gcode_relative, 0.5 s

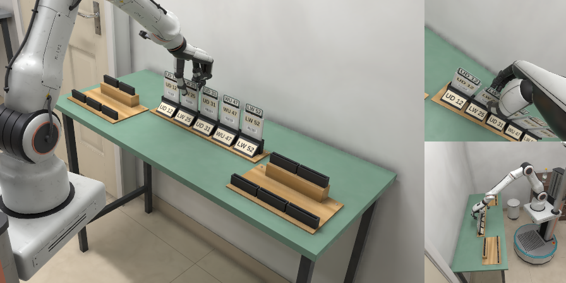R 750 -74 137, 7 -1 -100, 95 -31 7, 36, tips 22 38 177, 33 95 178, 9 95 178, -14 57 92, -31 55 84. Base. Camera -580 -690 770, 81 32 -50, 39 -92 5

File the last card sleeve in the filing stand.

G91 G1 X-9.7 Y2.9 Z73.8 A0.0 B-0.2 C-0.1 S36.6
M100 (index) 1.0 -0.1 0.0
